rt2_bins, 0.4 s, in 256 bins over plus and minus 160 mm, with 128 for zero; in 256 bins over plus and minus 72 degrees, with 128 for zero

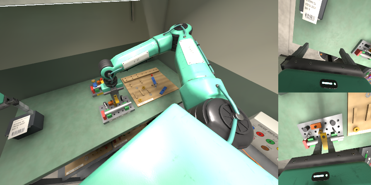R 488 -170 987, 0 0 -100, -24 -97 0, 19. L 566 238 1093, 0 0 -100, 0 -100 0, 110. Base. Head -40 48. Camera 116 -50 1444, 51 -43 -75, -64 -77 0

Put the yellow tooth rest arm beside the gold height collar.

0 128 139 117 128 128 131 255 128 128 128 128 128 128 0 128 128 128 128 128
